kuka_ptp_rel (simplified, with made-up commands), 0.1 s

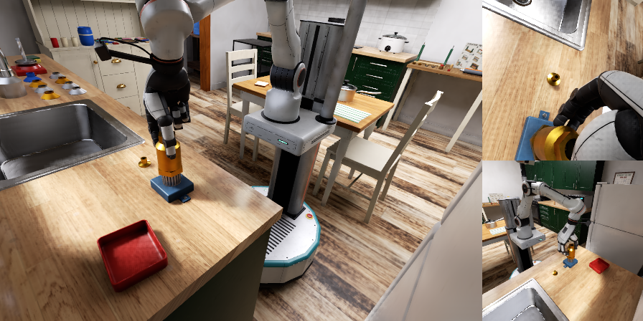R joints -9 28 79 -43 98 91, 666 60 129, 11 35 -93, -32 -87 -37, 55, tips 22 28 177, 33 103 178, 8 104 177, -14 59 81, -31 59 73. Torso joints 534. Base. Camera 946 528 449, -65 -53 -55, -67 74 7

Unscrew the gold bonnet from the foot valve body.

PTP_REL {A1 0.43, A2 -0.84, A3 1.25, A4 1.40, A5 -4.50, A6 -10.28}
GRIP(39.6)
